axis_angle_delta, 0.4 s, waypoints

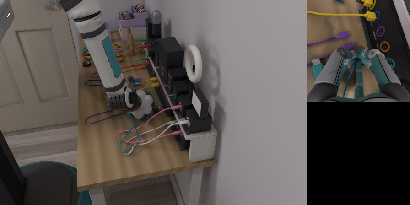R 629 -58 20, 48 58 -66, 59 -77 -24, 11, tips 0 -15 144, 11 -4 143, 8 11 144, -6 11 144, -12 -6 144. Base. Camera 469 -896 682, 16 78 -60, 97 -22 -2

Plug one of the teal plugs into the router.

position: 0.0 0.0 1.3; rotation: 0.82 -0.57 0.03 0.2; gripper: 0.9; thumb: 0.0 0.0 0.1; index: 0.0 0.0 0.0; middle: -0.2 -0.2 -0.1; ring: -0.1 -0.2 0.0; little: 0.0 0.3 0.0
base: 0.0 0.0 0.0
